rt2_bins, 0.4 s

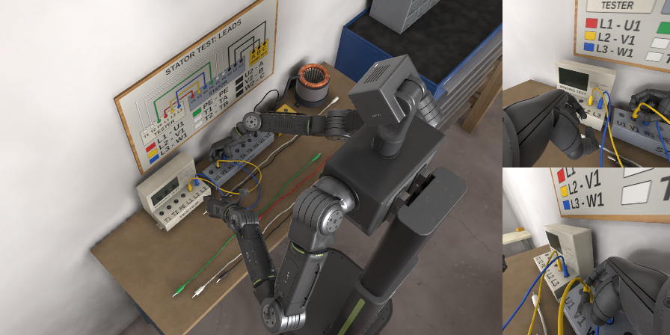R 537 129 925, -36 62 -69, 87 50 -1, 0, tips 13 30 89, 16 47 92, 6 38 52, -8 37 47, -18 35 43. L 431 221 957, 46 -56 -69, -77 -64 1, 8, tips 15 -25 90, 15 -54 91, 6 -36 62, -8 -33 56, -18 -33 50. Base. Camera -180 704 2383, 37 -38 -85, -72 -70 1

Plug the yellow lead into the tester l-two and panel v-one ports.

0 133 125 128 128 128 128 255 127 124 132 127 132 132 128 128 128 128 128 128 128 128 128 128 128 128 128 128 128 228 128 128 128 128 128 128 128 128 128 128 128 128 128 128 128 128 128 128
